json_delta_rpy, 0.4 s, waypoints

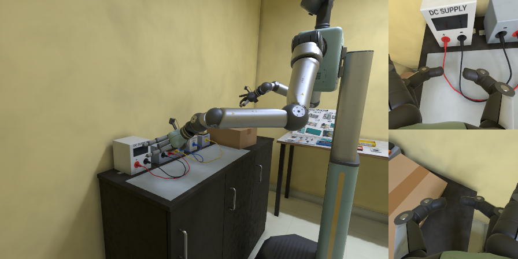R 588 -277 1138, 82 6 -57, 32 -87 37, 21, tips 0 -20 129, 23 102 129, 0 18 131, -23 103 129. L 545 627 988, 78 11 -62, -3 -98 -21, 30, tips 0 25 129, 23 -103 129, 0 -23 131, -23 -100 131. Base. Camera -95 1273 1270, 58 -79 -20, -81 -59 1

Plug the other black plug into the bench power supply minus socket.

{"right": {"position": {"x": 0.0, "y": 0.1, "z": 0.0}, "thumb": {"thumb_x": 0.0, "thumb_y": 0.1, "thumb_z": 0.0}, "index": {"index_x": 0.0, "index_y": 0.1, "index_z": 0.2}, "middle": {"middle_x": 0.0, "middle_y": -0.5, "middle_z": 0.1}, "ring": {"ring_x": 0.0, "ring_y": -0.3, "ring_z": 0.3}}, "left": {"position": {"x": -60.0, "y": 12.0, "z": 37.6}, "rotation": {"roll": -0.7, "pitch": 2.1, "yaw": -4.5}, "grip": 0.23, "thumb": {"thumb_x": 0.0, "thumb_y": -0.2, "thumb_z": 0.1}, "index": {"index_x": 0.0, "index_y": -0.1, "index_z": -0.1}, "middle": {"middle_x": 0.0, "middle_y": -0.5, "middle_z": -0.1}, "ring": {"ring_x": 0.0, "ring_y": -2.6, "ring_z": -2.5}}, "base": {"forward": 0.2, "left": 0.1, "turn_left": 0.0}}
